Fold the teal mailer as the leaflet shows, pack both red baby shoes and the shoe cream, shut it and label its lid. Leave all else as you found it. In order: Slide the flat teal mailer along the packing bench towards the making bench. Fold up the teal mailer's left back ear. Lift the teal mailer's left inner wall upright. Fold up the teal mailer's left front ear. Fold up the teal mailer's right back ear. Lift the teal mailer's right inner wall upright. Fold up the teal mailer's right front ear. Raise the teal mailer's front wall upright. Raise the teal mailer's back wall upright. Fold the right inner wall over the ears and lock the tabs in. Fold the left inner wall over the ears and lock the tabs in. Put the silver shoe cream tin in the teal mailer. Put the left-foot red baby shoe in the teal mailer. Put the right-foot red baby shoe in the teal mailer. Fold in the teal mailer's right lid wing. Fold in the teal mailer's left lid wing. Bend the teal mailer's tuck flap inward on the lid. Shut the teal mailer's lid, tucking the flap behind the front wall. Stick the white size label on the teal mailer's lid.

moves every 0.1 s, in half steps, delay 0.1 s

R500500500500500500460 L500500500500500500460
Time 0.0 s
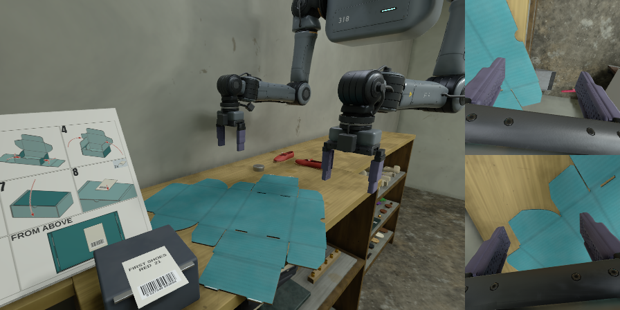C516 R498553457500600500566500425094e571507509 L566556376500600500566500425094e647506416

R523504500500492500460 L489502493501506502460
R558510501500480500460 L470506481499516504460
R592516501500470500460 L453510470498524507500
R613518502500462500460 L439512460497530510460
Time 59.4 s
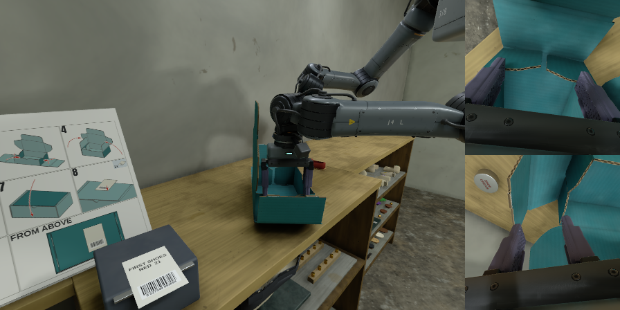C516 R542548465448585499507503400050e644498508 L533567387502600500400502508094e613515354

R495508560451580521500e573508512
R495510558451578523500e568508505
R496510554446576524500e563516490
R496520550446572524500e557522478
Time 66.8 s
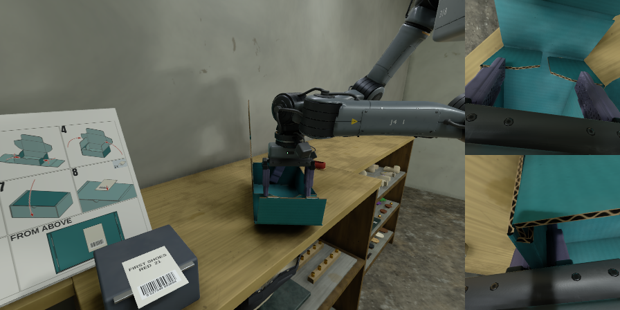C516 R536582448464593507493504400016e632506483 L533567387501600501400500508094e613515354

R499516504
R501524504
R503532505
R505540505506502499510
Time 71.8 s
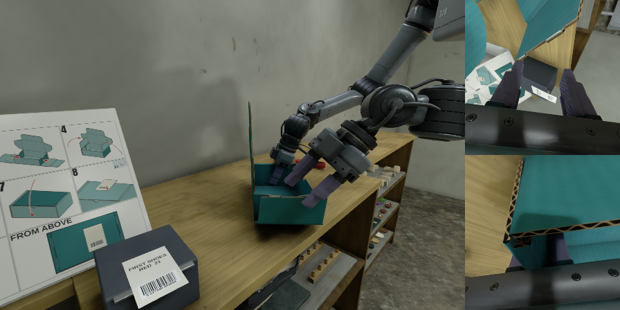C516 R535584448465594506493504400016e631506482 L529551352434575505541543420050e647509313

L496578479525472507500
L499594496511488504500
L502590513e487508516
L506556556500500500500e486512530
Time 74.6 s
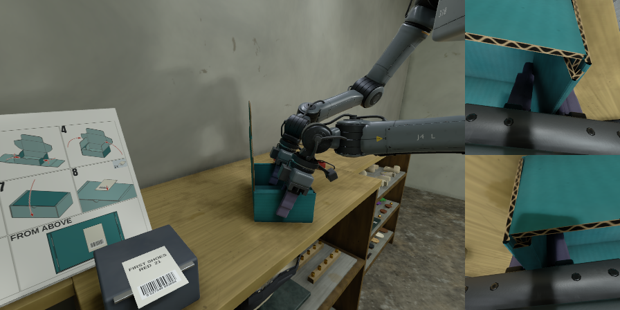C516 R535584448465594506493504400016e631506482 L531582389464593503493500400028e623517337

L502500478492500500500
L499498482
hold
hold
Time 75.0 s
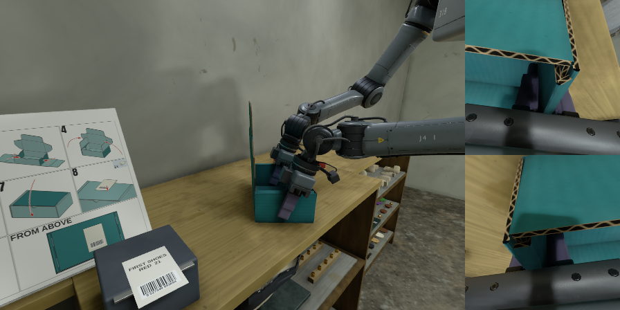C516 R535584448465594506493504400016e631506482 L531582387464593501493498400015e622517336

hold
L499498494496500501504
hold
hold
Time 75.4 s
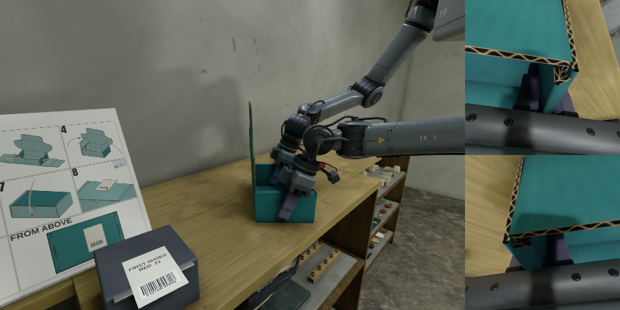C516 R535584448465594506493504400016e631506482 L531582387464593500492497400015e622517335

hold
hold
hold
hold
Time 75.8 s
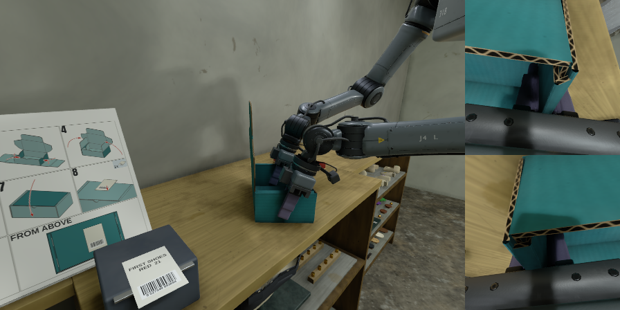C516 R535584448465594506493504400016e631506482 L531582387464593500492497400015e622517335

hold
L501498496496500501500
L500498498492500500500
L498502498
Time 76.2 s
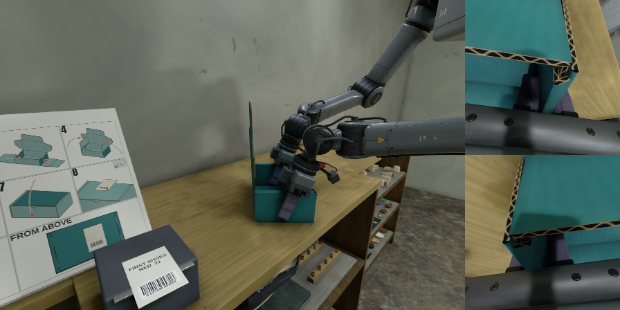C516 R535584448465594506493504400016e631506482 L531582387464593500492497400015e622517335

L500508498494500501507
L503518496
L503524496
L503532496
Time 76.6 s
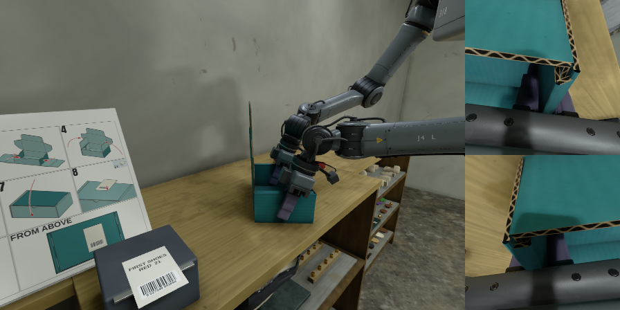C516 R535584448465594506493504400016e631506482 L530582387464593499492496400015e621517335

R506516503506500503510 L503540496494500501510
L503542496494500499500
L501536496
L501536496
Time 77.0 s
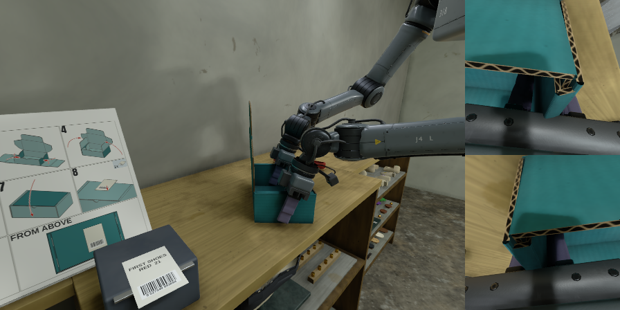C516 R535584448465594506493504400018e631506482 L531584387466594498492495400025e621517336

R506516501504500503500
R506516501502500502492 L499536496497498506492
L499534496
L499524496
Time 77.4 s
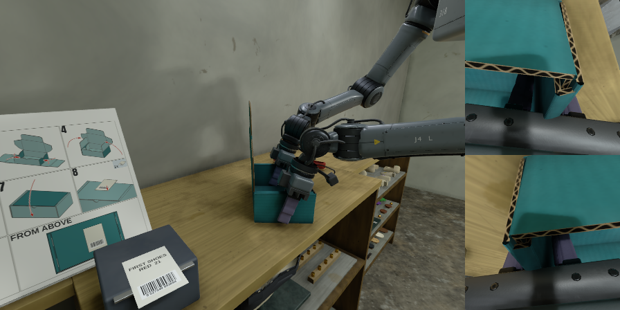C516 R535584448466594507493505400021e631506482 L531584387467594498492496400025e621517337

L498512498
L498510498
hold
hold
hold
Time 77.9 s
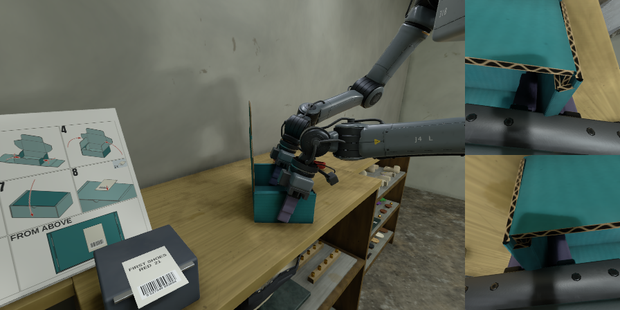C516 R535584448466594508493505400018e631506482 L531584387467594498492495400018e621517336

hold
L498506498
L500502498497498506489
L500502498
hold
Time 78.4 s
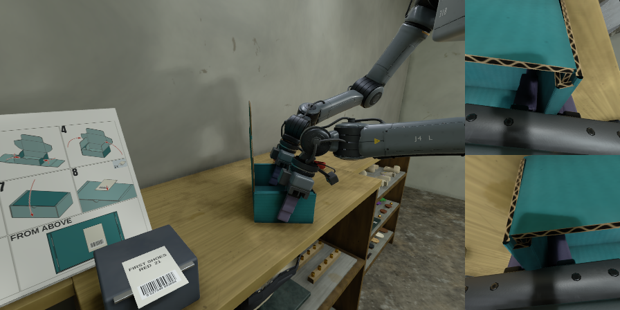C516 R535584448466594508493505400018e631506482 L531583387466594498492495400018e620517336

L500504498
hold
hold
hold
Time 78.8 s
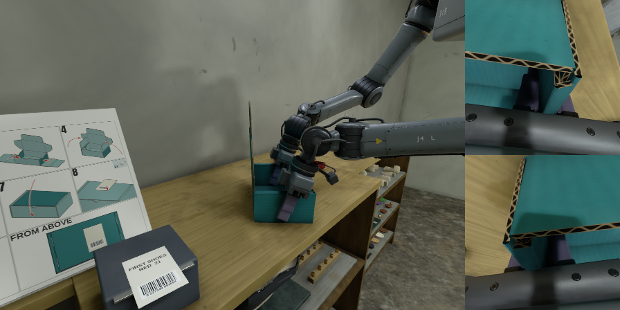C516 R535584448466594508493505400018e631506482 L531583387466594500493497400015e622517336

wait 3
L501510496
L501516496
L501522496
L501528496491500504508
L501532494
L501536494491500504510
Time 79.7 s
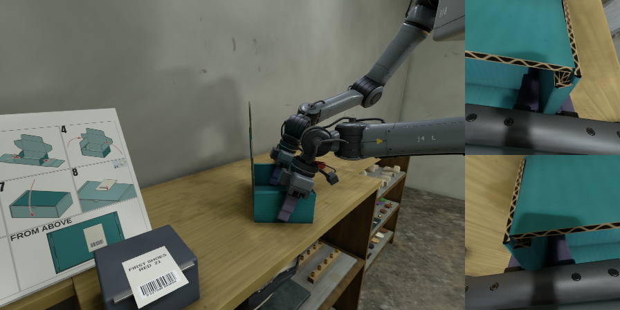C516 R535584448466594508493505400018e631506482 L531583387466594501493498400014e622517337

L503538494491500504503
L501532494
hold
L501534496
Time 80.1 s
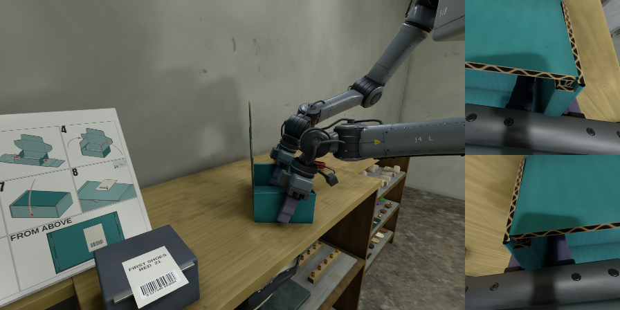C516 R535584448466594508493505400018e631506482 L531584387466594498492496400024e621517337

L501536496
L500538498
hold
L500536498
L500522498
L500510498
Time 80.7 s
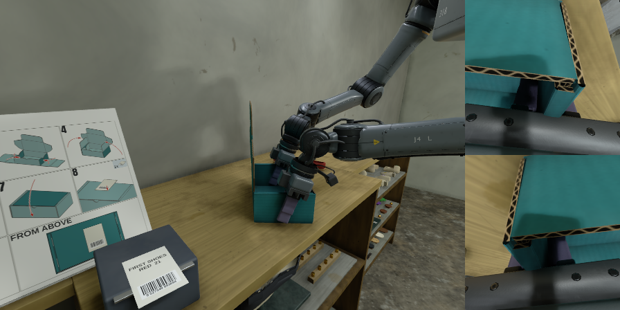C516 R535584448466594508493505400018e631506482 L531584387467594498492495400018e620517337

L500508498
hold
hold
R502508498502500502512 L501504496499500506512
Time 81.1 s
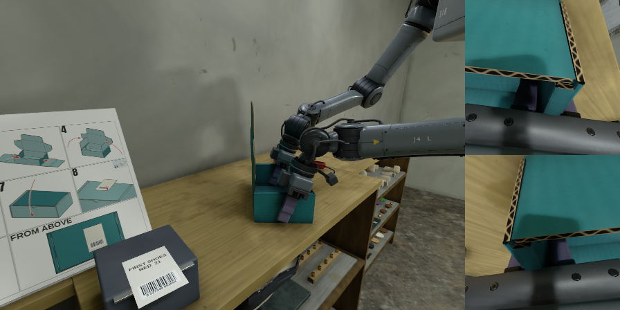C516 R535584448466594508493505400018e631506482 L531584387466594497492495400018e620517336

R501502496 L501498494
R499496496497500504500 L501492494501500504500
R499488496495500505500 L500484498504500503516
R503460496 L506460503504500503500
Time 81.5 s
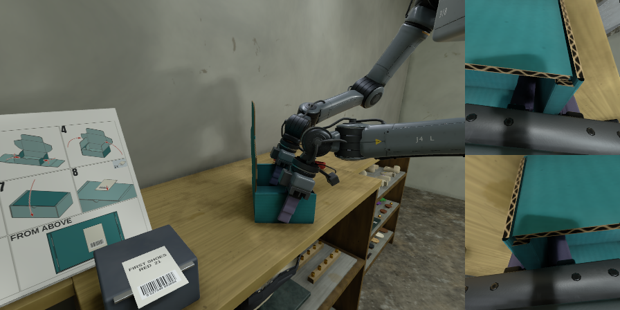C516 R536583447465594506493504400022e631506482 L531583386465594498493495400035e621517335

R507430497 L512434502
R511406498 L515410497
R513396509500498498540 L514398492500500502500
R509418547501488496540 L502410466502500511500
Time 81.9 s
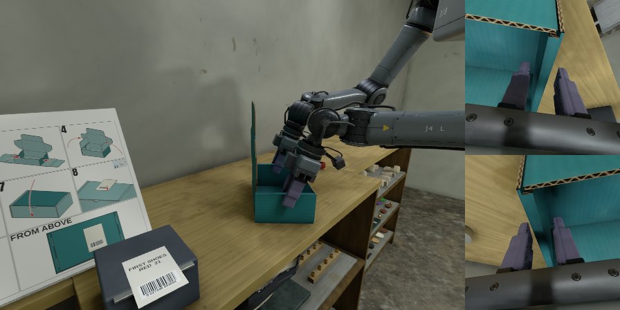C516 R538566447464593506493503400037e637509480 L534566386464593499493497400034e617515324

R508452585499476496537e512510482 L486432436504500521500
R511480610499468494500e499500504 L472464413507500530500
R506498617499466494500 L460486401505500536500
R498516616499464496500 L466498410504500531500
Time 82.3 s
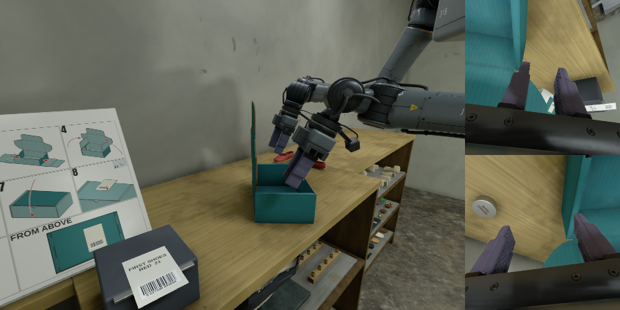C516 R539556466466594498513503401081e637509481 L529553371448585503493499400034e632513317

R487530612499464496500 L473498430503500525500
R478546604498466498500 L485500462
R473558588498470500500 L494500487501500504500
R476564550500482500500
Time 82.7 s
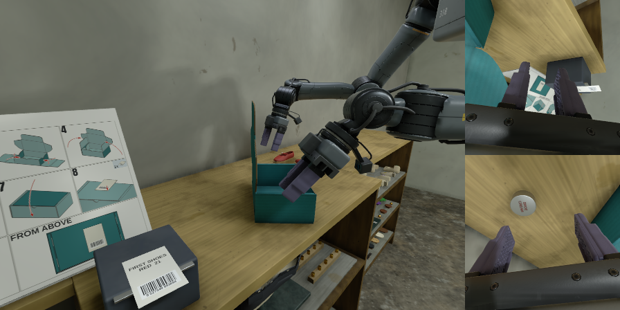C516 R537563488470595489536501407081e633503492 L525553359436577505493500400034e642512318

R479560512500494500500
R489540496
hold
hold
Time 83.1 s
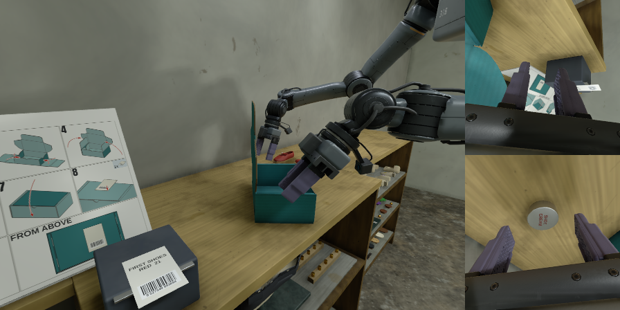C516 R533574494472595486544500410081e628499495 L525552358436577505493500400034e642512318

hold
hold
hold
R498500498 L498502500
R496500497 L496500497
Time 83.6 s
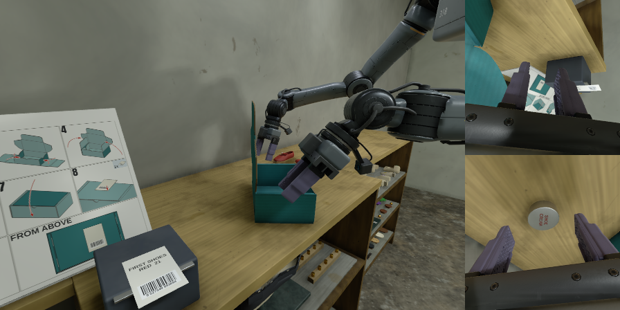C516 R533574494471595486544500410081e628499495 L525553358436577505493500400034e642512318

hold
hold
hold
R487532491500500498500
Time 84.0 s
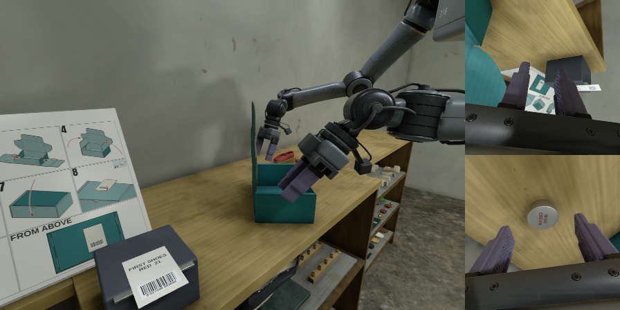C516 R532574494471595486544500410081e628499495 L524552358436577505493500400034e642513318

R478562486
R480556486
R489536492502500498495
R496518499
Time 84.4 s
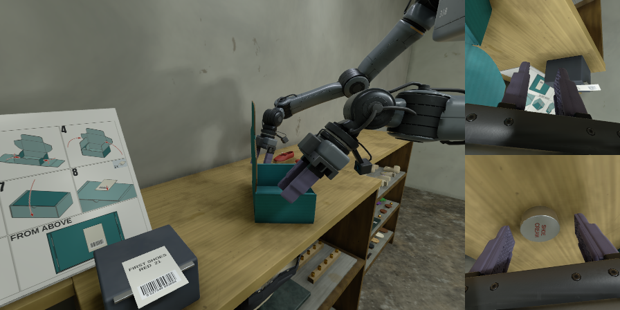C516 R529584491473595486544500410081e622497492 L524552358436577505493500400034e642513318

R498504500
R500500500
R502500500500500500495
R500500500
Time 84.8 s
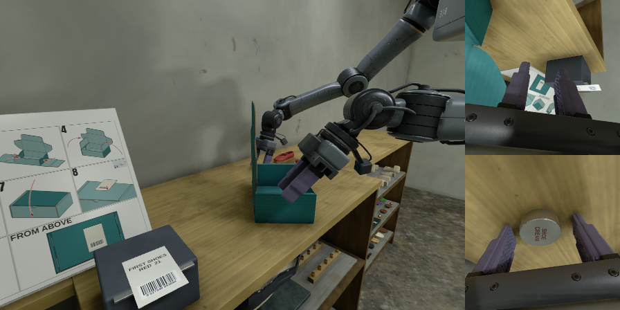C516 R528586491473595487544500410071e620497491 L524552358436577505493500400034e642513318

R500500500500500500495
hold
R500500500500500500495
hold
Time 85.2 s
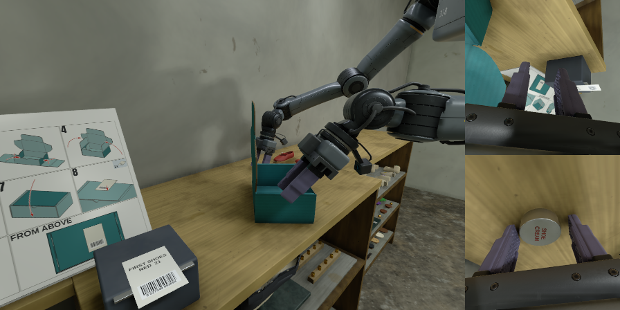C516 R528586491473595487544500410061e620497491 L524552358436577505493500400034e642513318

R500500500500500500495
hold
R500500500500500500495
hold
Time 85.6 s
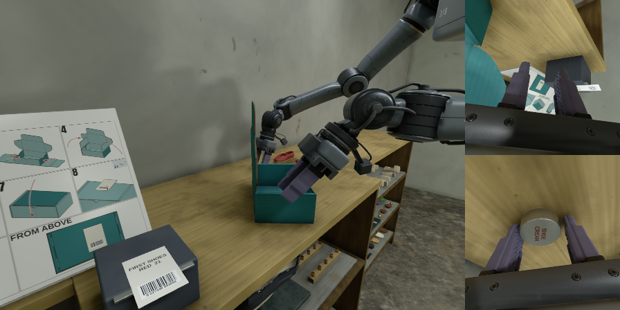C516 R528586491473595487544500410051e620497491 L524552358436577505493500400034e642513318

R500502500500500500495
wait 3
R500502500500500500495
hold
R502496498
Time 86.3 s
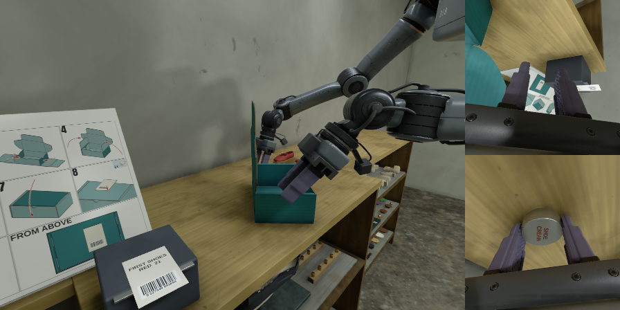C516 R528586491473595487544500410049e620497491 L524553358436577505493500400034e642513318

R502468498
R500436500
R500408502498504500500
R509394498498506500500
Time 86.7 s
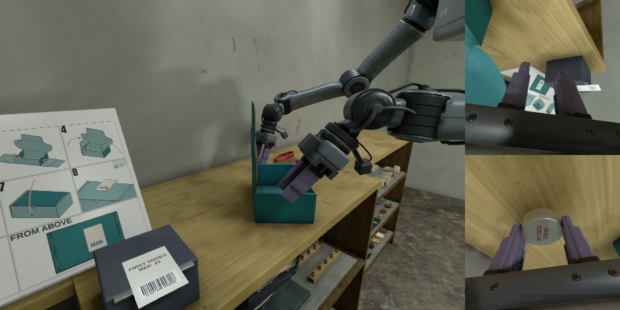C516 R528576491473595487544501410049e623498492 L524553358436577505493500400034e642513318

R528408473500508500500
R543434443500510498500
R547468415498510498500
R536490399498510500500
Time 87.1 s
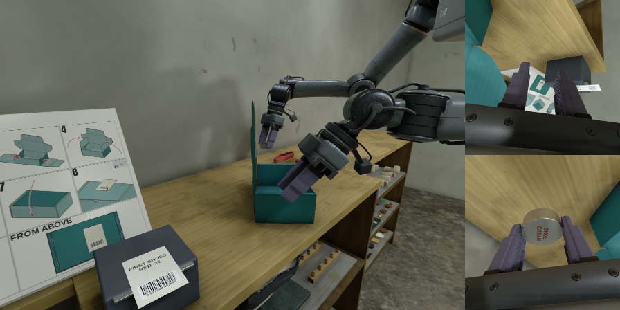C516 R535558483472595489537501407049e628502490 L524553358436577505493500400034e642513319

R515500389500510500500
R498502384500508500500 L500500500
R488500384500508500500
R487500386500508500500
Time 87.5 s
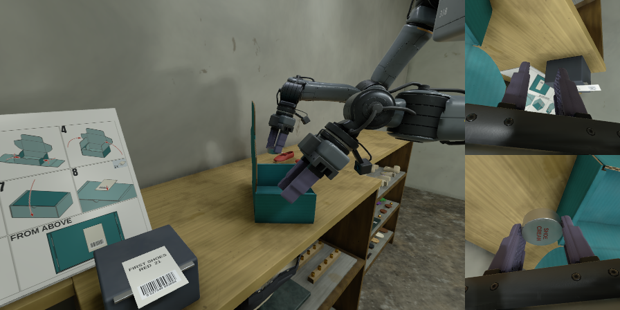C516 R538558458471595491531501405049e632508478 L524552358436577505493500400034e642513318

R487500386500508500500
R487500386500508500500
R485500385498510500500
R485500385498510502500
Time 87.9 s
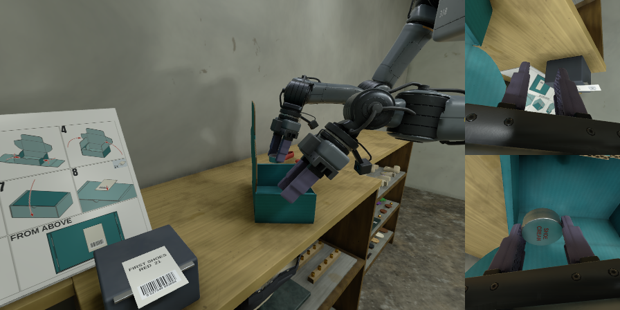C516 R535558432471596493524501403049e628508468 L524553358436577505493500400034e642513318

R481500388500508502500
R473500395500506500500
R468498414500504500500
R469498441500504502500
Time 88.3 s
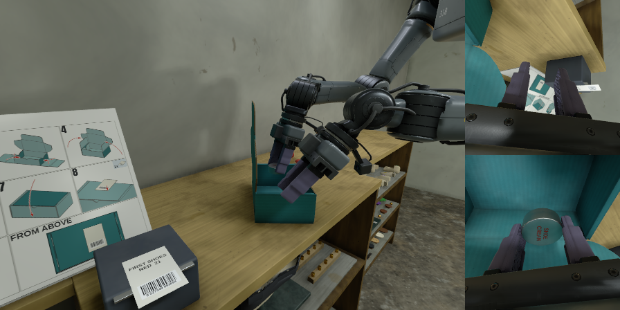C516 R529558406471595495518501402049e617502457 L524552358436577505493500400034e642513318

R481500472
hold
hold
R500500500
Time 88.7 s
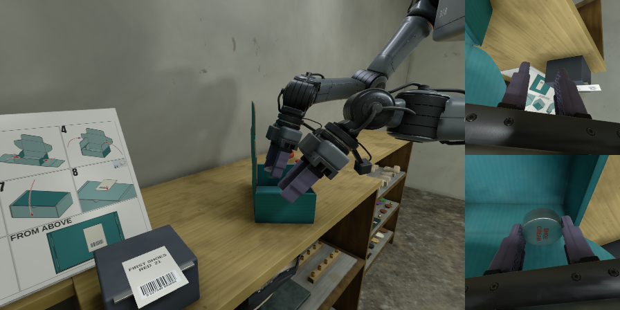C516 R526558403470595495517500401049e614500455 L524553358436577505493500400034e642513318

R498504500
R488524498
R478548498
R482564499
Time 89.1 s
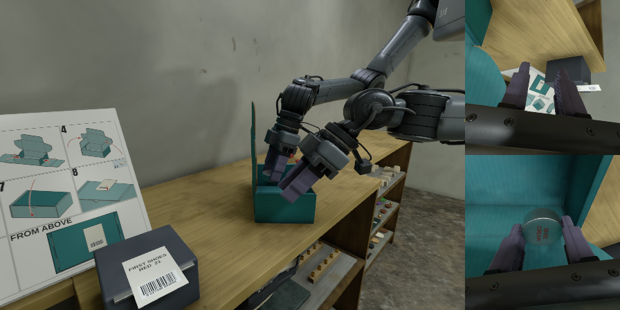C516 R524563402470595495517500401049e612498454 L524553358436577505493500400034e642513318

R494574501
R502580500
R502576500
R500556500
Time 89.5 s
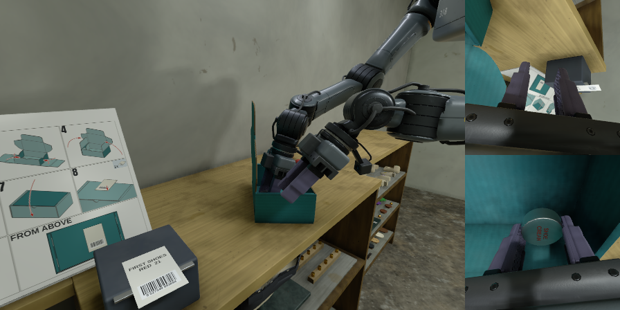C516 R523581402470595495517500401049e609496450 L524553358436577505493500400034e642513318

R500534502500500500510
R500514502500500500508
hold
R502502498
